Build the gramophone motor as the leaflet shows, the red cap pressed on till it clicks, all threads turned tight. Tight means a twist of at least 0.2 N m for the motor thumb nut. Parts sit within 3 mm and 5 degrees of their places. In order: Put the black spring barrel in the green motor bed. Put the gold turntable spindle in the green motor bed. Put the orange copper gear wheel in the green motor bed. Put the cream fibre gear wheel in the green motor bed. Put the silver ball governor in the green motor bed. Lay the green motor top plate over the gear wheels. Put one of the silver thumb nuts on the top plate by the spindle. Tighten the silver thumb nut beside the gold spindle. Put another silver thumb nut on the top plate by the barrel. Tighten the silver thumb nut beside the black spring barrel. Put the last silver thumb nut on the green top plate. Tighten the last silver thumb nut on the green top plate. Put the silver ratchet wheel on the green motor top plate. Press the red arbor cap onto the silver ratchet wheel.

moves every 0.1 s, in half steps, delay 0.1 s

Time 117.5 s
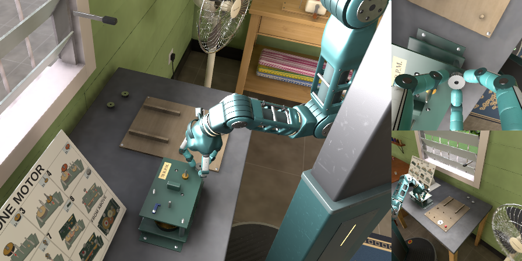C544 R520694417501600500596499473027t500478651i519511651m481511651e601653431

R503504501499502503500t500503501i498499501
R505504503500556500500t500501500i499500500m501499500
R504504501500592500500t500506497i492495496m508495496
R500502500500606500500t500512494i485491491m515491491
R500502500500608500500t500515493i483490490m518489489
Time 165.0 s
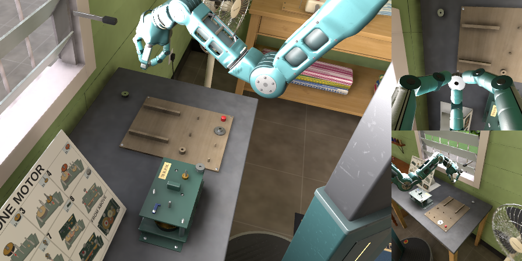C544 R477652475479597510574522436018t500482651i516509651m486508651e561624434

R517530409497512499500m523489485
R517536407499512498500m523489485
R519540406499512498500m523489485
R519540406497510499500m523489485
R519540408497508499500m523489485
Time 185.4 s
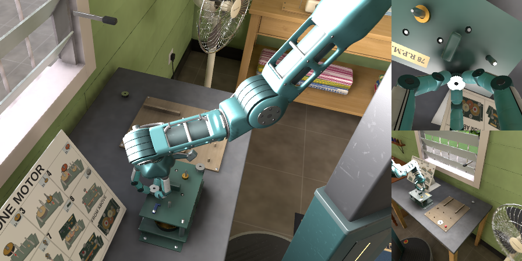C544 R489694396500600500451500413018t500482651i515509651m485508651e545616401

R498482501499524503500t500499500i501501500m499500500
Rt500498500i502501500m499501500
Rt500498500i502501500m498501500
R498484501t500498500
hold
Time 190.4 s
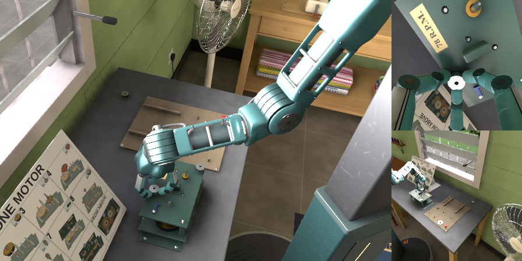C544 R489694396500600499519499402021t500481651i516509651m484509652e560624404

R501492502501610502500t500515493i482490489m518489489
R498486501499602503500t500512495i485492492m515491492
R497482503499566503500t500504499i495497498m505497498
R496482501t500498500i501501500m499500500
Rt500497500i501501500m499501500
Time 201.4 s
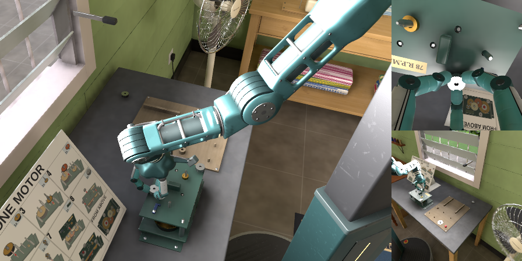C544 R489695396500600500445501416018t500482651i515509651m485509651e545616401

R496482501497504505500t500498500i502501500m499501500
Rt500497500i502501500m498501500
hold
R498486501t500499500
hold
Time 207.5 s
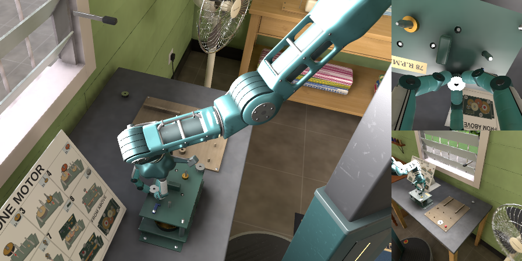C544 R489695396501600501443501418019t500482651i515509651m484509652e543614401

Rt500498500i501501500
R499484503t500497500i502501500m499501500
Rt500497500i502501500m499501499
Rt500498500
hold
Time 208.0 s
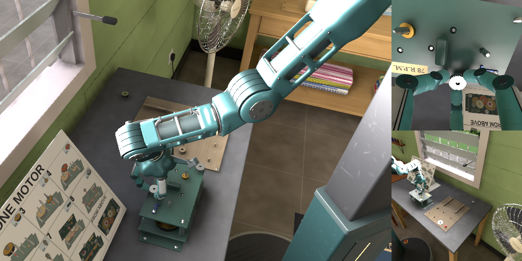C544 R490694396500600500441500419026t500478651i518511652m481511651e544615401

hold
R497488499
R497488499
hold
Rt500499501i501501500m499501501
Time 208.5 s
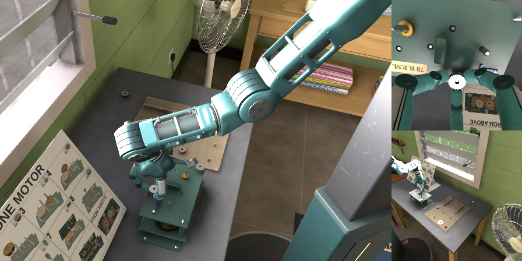C544 R489694396500600500442500419027t500478651i518511652m481511651e543614401

Rt500498501i502501500m498501501
Ri502501501
R500490500499476503500i502501501
R504496501501430502500t500499500
R507498502501400502500
R509498501501390502500
R509500501500390500500
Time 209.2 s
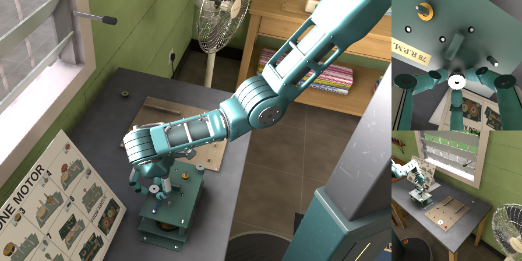C544 R489694396500600500482500402031t500476652i521512653m480512652e551619401

R505502503500388500500m499501501
R503502503501414502500t500504501i496497500m503498501
R503502503501458502500t500504500
R504502501499514503500t500505500i495497500m505497500
R504502501499568503500t500504499i496498498m505497498
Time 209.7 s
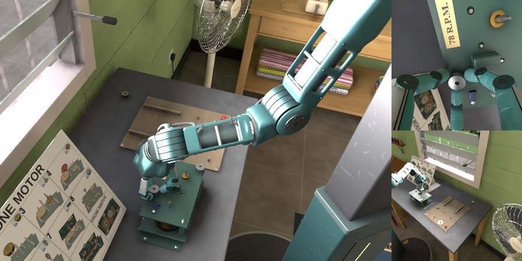C544 R489694396501600500558500419026t500479653i518511653m481511653e565627406

R504500501500600500500t500509496i489494494m511494494
R505496503499612498500t500511495i486492492m514492492
R503492503500614500500
R498488501499612503500t500512494i485491492m514492492
R498484501499586503500t500506498i492496497m507496497
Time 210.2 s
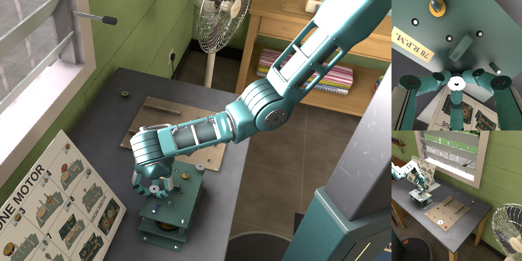C544 R489695396500600500478500403019t500482652i516509651m485509651e550619401

R498480501499544503500t500499500i500500501m500500501
R498484501499488503500i501501500m499500500
R503490501499432503500t500498500i501501500m499501500
R507494502499398503500t500498500i502501499m498501499
R504496501499388503500t500497500i502501499m498501499
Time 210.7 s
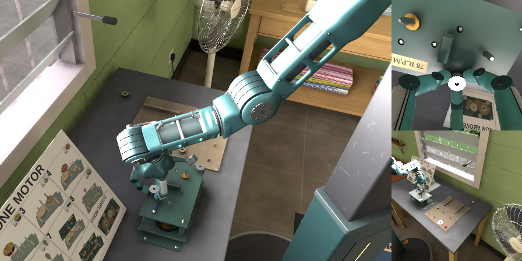C544 R489695396501600500461501408023t500480652i517510652m483510652e547617401

R505498503501388502500
R503500501501388502500t500498500i502501500m498501500
R503502501501414502500t500504500i498499501m502499501
R503502501501458502500
R504502501499514503500
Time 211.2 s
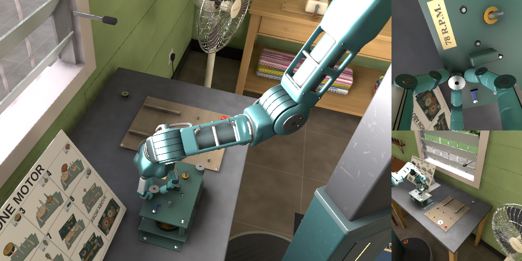C544 R489694396500600500557500418026t500479652i519511652m481511652e565627406

R504500501498568501500i497498499m503499499
R504498501500600500500t500508497i490494495m510494495
R505498503500610500500t500513494i484491491m516491491
R503494503500612500500i484491491
R500488500499612503500t500513493i484491491m515491491
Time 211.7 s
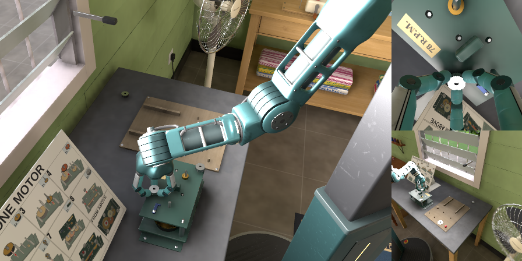C544 R489695396500600500498500400020t500482652i516509651m484509651e554621402

R498484501499586503500t500506497i492495496m508495496
R498482501499542503500t500499500i501500500m500500501
R498484501499486504500i501501500m499500500
R503490501497432503500t500498500i502501500m499501500
R504494501499398503500t500498500m498501499
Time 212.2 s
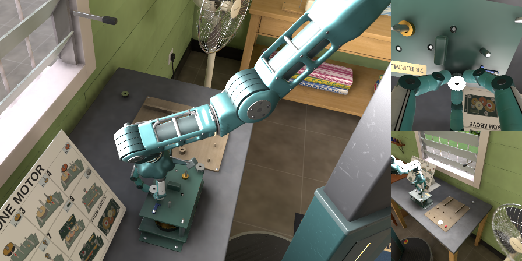C544 R489695396501600501453501412022t500481652i517510652m483510652e547617401

R504496501499388503500t500497500i502501500
R504500501501388502500i502501500m498501500
R503500501501388502500t500498500
R503500501501414502500t500503501i497498501m502499501
R503502501501458502500i497498501
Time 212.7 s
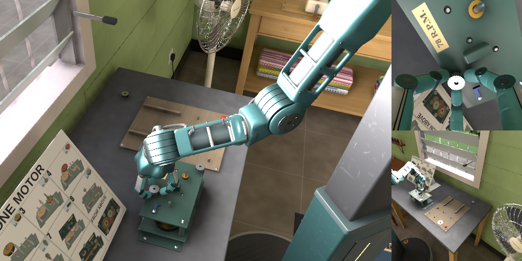C544 R489694396501600500550500413028t500477652i519511652m481511652e564626405

R503502501499514503500t500504501m503498501
R504500501499568503500t500503499i496498499m504498499
R504498501500600500500t500507496i491495495m509495495
R505498503500610500500t500510495i488493493m513493493
R503494503500610500500i489494494m511494494
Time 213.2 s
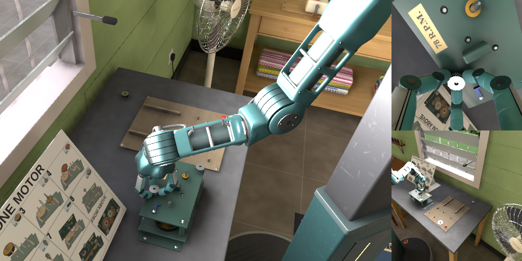C544 R489695396500600499518500402021t500481652i516509652m484509652e558623403

R498488501499610503500t500510496i488493494m512493494
R498484501499586503500t500505498i494496497m506496497
R498482501499542503500t500499500i500500501m500500501
Ri501501500m499500500
Rt500498500i501501500m499501500
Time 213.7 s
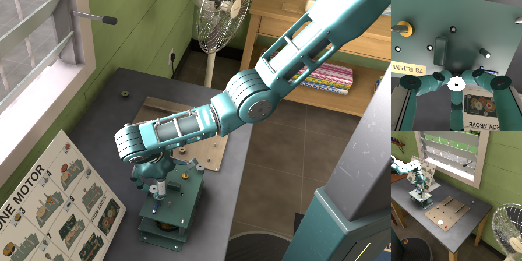C544 R489695396501600501442501419021t500481652i516509652m483510652e543614401

Rt500498500i502501499m499501499
Rt500497500i502501500m498501499
R496486501i502501500
hold
Rt500499500i502501500
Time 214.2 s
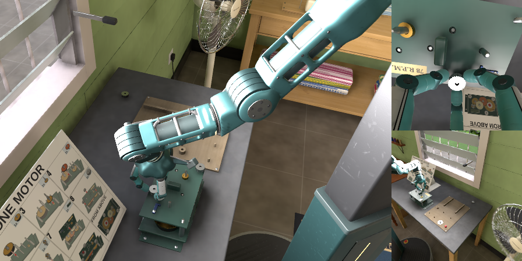C544 R489694396501600500442501419027t500478652i518511652m481511652e543614401

R498486501t500499500i502501500m499501501
Rt500499500
Ri502501501
R498486501t500499500
Rm499500500
R500488500499494504500
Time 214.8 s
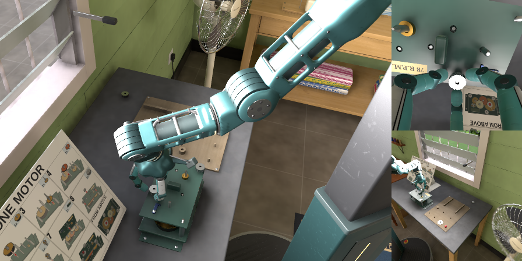C544 R489694396501600500442501419032t500476652i521512653m479512652e543614401

R503492501499454504500
R507498502499412503500
R506498500499392503500
R506498500501390502500
R507500502501390502500
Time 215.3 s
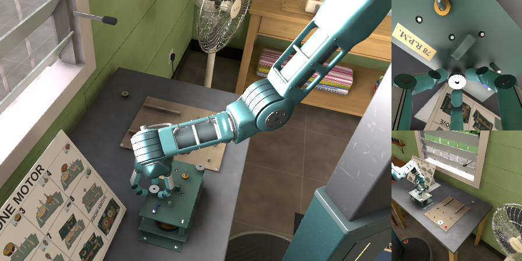C544 R489694396500600499502499400032t500476652i521512653m479512652e553621402

R505500503501396502500t500502500i497498500m502499500
R503502503503434501500t500504500i495497500m504498500
R504504501500486500500
R504502501498544501500t500504500i496498499m504498500
R504500501500588500500t500502499i496498498m503498498
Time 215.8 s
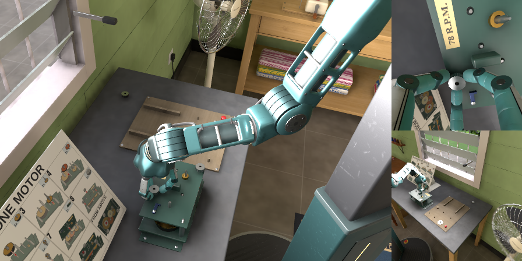C544 R489695396500600500553500415024t500479652i517510653m482511652e565627406

R504498501500608500500t500508497i488493494m511494495
R505496503500612500500t500513494i482489490m517490490
R501490504501612502500t500516492i480488488m519489489
R499484503499606503500t500512494i485491491m514492492
R499482503499568503500t500503499i495497498m505497498
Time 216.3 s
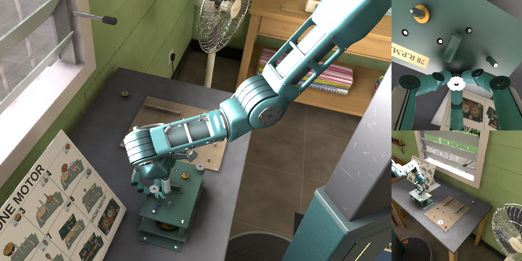C544 R489695396500600500459500409019t500482651i515509652m484509651e549618401

R499482503499518503500t500498500i501501500m499500500
R501486502499458503500t500497500i501501500m499501500
R505494503499412503500t500497500i501501500m498501500
R507496502499392503500t500497500i501501499m498501500
R507498502501390502500m498501500
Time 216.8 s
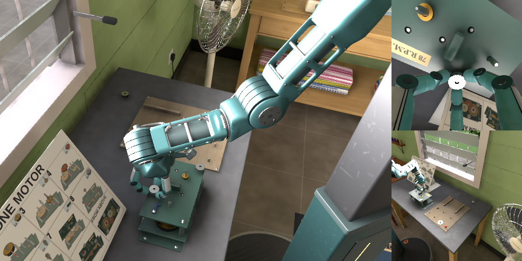C544 R489694396500600499492499400026t500478652i518510652m482510652e553621402

R505502503502390499500t500499500
R503502501502396499500t500501501i498499501m501499501
R505502503501434502500t500503501m503499501
R507502502499484503500t500503501i501500501
R506502500498544501500t500505500m504498500
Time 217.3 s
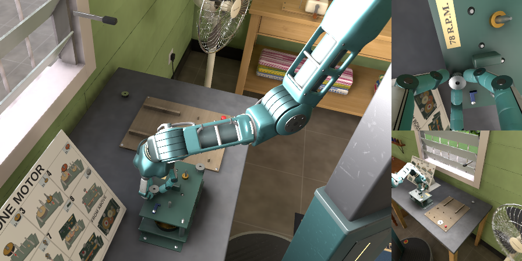C544 R489694396500600500557500418024t500479652i518510653m482510653e565627406

R504500501500588500500t500501500i498499499m502499499
R505498503500608500500t500507497i489493495m510494495
R506498505500612500500t500514492i479488488m519489488
R501492504500612500500t500520488i474485483m525486483
R499486503499602503500t500515493i481489489m518489489
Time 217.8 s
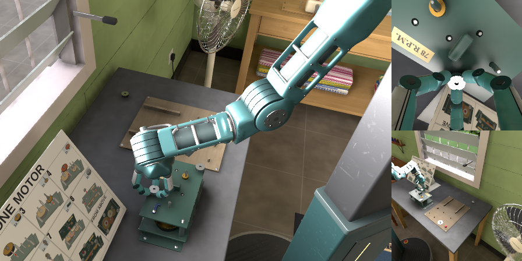C544 R489695396500600500467500406018t500482651i515509651m485509651e548618401

R499482503499564503500t500504499i494496498m506496498
R499482503499516503500t500498501i501501501m499501501
R503488501499458503500t500497500i502501500m498501500
R507494502499412503500t500497500i502501499
R504496501499390503500t500497500i502501499m498501499
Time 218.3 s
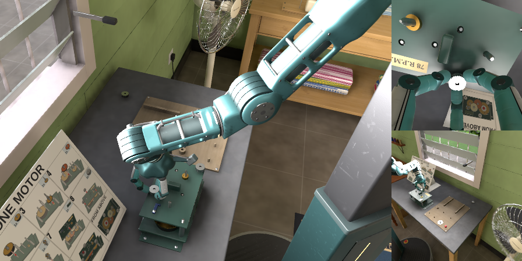C544 R489695396501600500461501408024t500480652i518510652m483510652e545615401

R503496501499386503500t500497501i503502500m498501500
R503500501501386502500t500498500m498501500
R502500499501392502500t500502501i499499501m502499501
R503500501501432502500t500505500i497498500m504498500
R503502503501482504500i496498500
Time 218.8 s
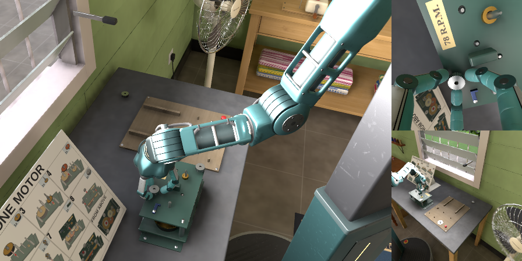C544 R489694396501600500554499416027t500478653i520511652m481511653e563626405

R503502501499540503500t500505500i496497500m501499500
R504500501498586501500t500503499i497498499m504497498
R505498503500606500500t500509496i490494495m512493494
R505496503502610499500t500515492i482490489m520489489
R501490502500612500500t500517491i480488487m521488487
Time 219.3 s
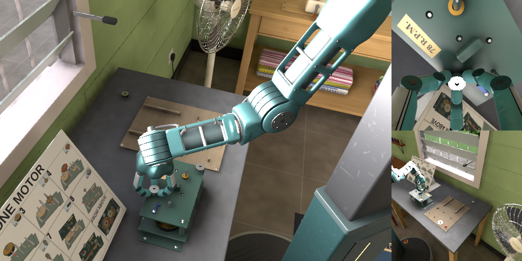C544 R489695396500600499498499400020t500482652i516509652m484509652e556622403

R498486501499604503500t500513494i484491491m516491491
R498482501499564504500t500504499i495497498m505497498
R498482501499522504500t500499500i501501500m499500500
R496482501497504505500t500498500i502501500m499501500
Rt500497500i502501500m499501500
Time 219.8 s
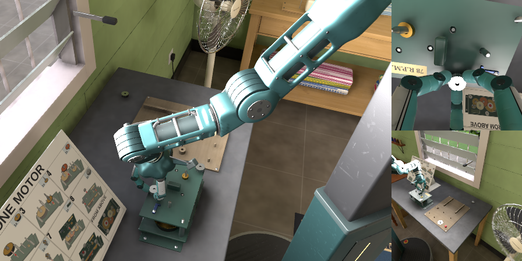C544 R489695396501600501441501419022t500482652i517510652m483510652e543614401

Rt500497500i502501500m498501500
Rt500495500i503502500m496502500
hold
R497488499497496505500m498501500
R500490500499468504500
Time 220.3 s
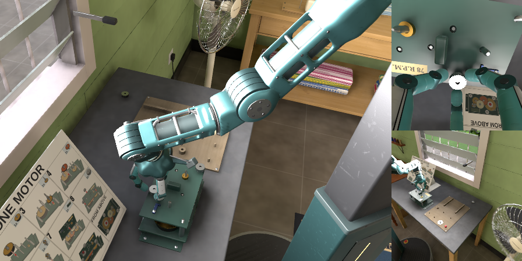C544 R489694396501600500442500418032t500476652i521512652m479512653e543614401

R504494501499432503500
R507496502501412502500
R507498502501406502500
R507500502501406502500
R504500501501410502500t500501500i499500500m502499500
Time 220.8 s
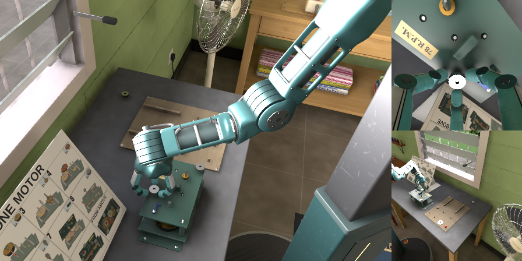C544 R489694396500600500506500400032t500476652i521512652m479512653e553621402

R505502503501440502500t500505500i496498500m504497500
R505504503500478500500
R505502503500526500500t500505500i496498500m505497500
R505500503500568500500t500504500i496498500m504498500
R505498503500590500500t500501500i498499500m501499499
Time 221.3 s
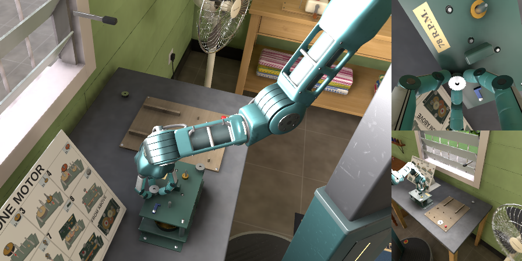C544 R489695396500600500527500404023t500481652i518510652m483510653e560624404

R505496503500594500500t500507497i491495496m510494495
R503490501499594503500t500515492i481489488m519489488
R498486501499590503500t500519490i477486485m523487486
R498484501499562503500t500513493i483490490m517490490
R498482501499526504500t500512494i484491491m516491491
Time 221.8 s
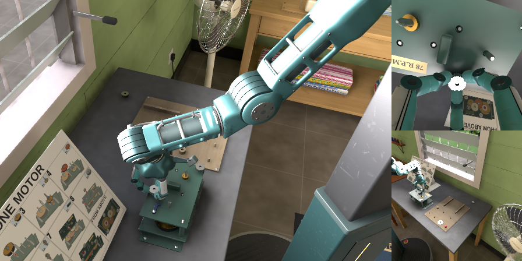C544 R489695396501600500446501416018t500483652i516509652m485509652e545615401

Rt500514493i482489489m518489489
Rt500516491i479487486m521488486
Rt500519490i476486485m524486485
Ri476486484
Rm523487485
R500482500
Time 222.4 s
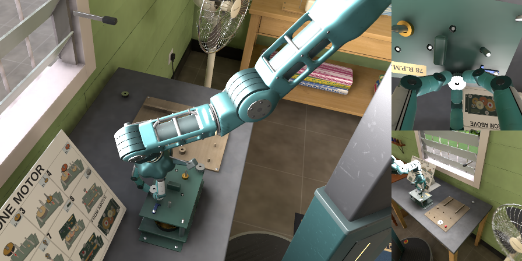C544 R489695396500600501442501419018t500483652i516509652m485508652e543614401

hold
Rt500518490i477486485m522488486
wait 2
Rt500511495i486491492m513492493
R500482500499494503500t500502499i497498499m502499499
R503486501499462503500t500499500i501500500m499500500
R507492502499426503500t500499500i501501500m499501500
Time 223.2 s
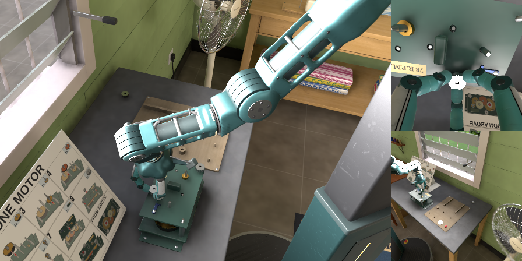C544 R489695396500600500443500418020t500482652i517510652m485509652e543614401

R509496501500410500500t500499499i501501499m498501499
R509498501502406499500t500498499i501501499m498501499
R507500502501406502500t500497499i503501499m497502499
R505502503501414502500t500501501i498499501m501499501
R505502503501446502500t500503501
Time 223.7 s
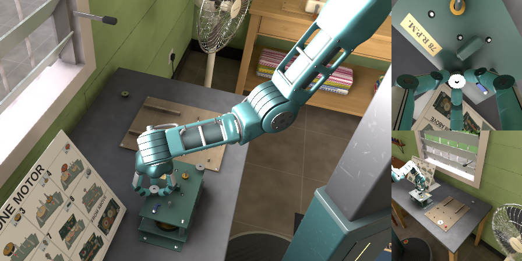C544 R489694396500600500519500402026t500479651i519511652m482510651e558623403

R507502502500488500500
R507502502500536500500t500502500i498499500
R505500503500574500500t500507497i490494495m510494495
R505498503500592500500t500513493i483490490m518490490
R505496503500594500500t500516491i480489487m521488487
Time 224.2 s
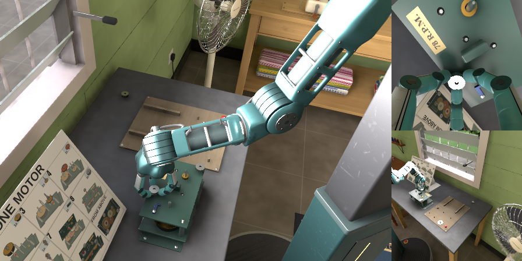C544 R489694396500600500515500401021t500481652i516509653m483510653e557623403

R501490502499594503500t500516491i480488487m521488487
R498486501499586503500t500518490i477487485m523486484
R498484501499554503500t500520489i475486483m526485482
R498484501499520504500m526484481
hold
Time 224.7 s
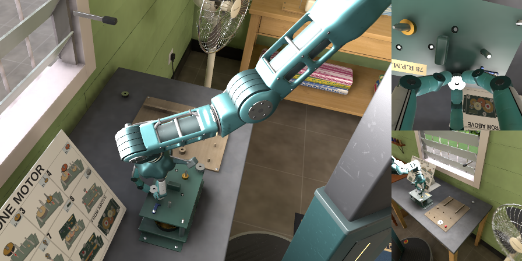C544 R489695396501600501442501418018t500483651i515509651m485509652e543614401

Ri475485483
Rt500515492i480489488m521488487
Rt500505498i493496497m507496497
R498484501497502505500t500499500i501500500m499500500
Rt500499500
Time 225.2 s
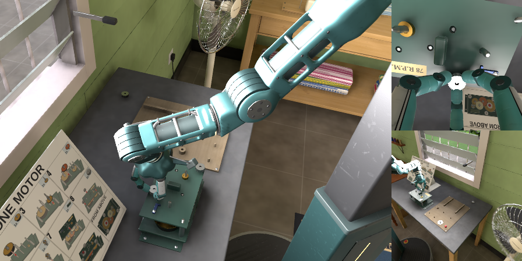C544 R489695396501600501442501418020t500482651i516509652m484509652e543614401

R498484501t500498500i501501500m499500500
Rt500498499i502501499m499500499
Rt500496499i503502499m498501499
Rt500498500m498501499
hold
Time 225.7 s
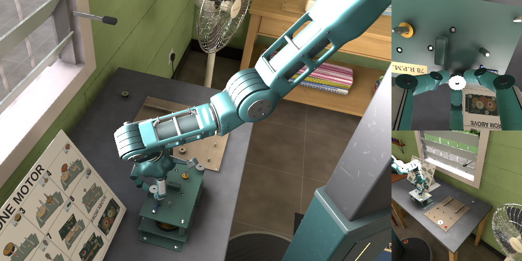C544 R489694396501600500441501419027t500478651i519511651m481511652e543614401

Rt500499501i502501501m498501501
Rt500498501m498501501
Rt500497501
Ri501501501
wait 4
R500488500
R500490500
hold
hold
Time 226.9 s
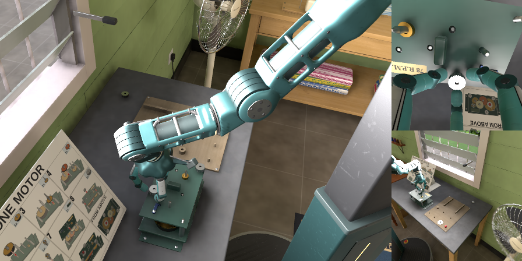C544 R489695396501600500441501419033t500475652i522513653m479512652e543614401

hold
R501482502499492504500
R501478504499484504500
R502476506499476504500
R504474511501470502500t500498500i502501500m498501500
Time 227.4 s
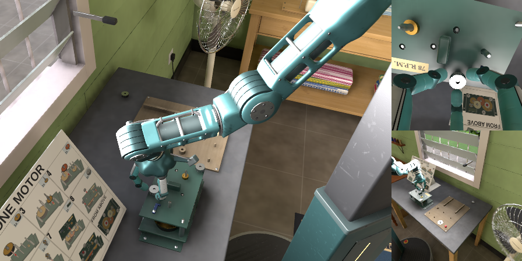C544 R489693396500600501448501415033t500475652i522513653m479512652e545615401

R504476518500466500500
R501476523501464502500t500498500m498501500
R500478527503464501500
R503482530503462501500
R502484533503462501500
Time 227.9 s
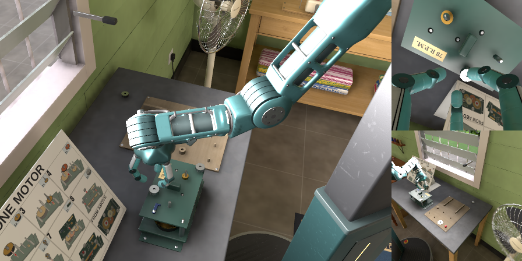C544 R489687401500600501478501402038t500473652i524514653m477513652e552620404

R502484533503464501500
R501486535503464501500
R500488540503464501500
R499486542503464501500
R500486546503464503500
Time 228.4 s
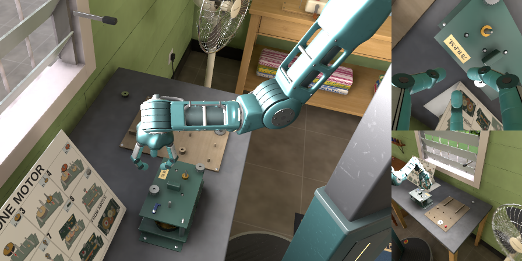C544 R488683411499600503513503401038t500473652i524514653m477514652e559625408

R501488548503464503500
R500488552503464503500
R497486558503464503500
R498484561503464503500
R499482570504464505500
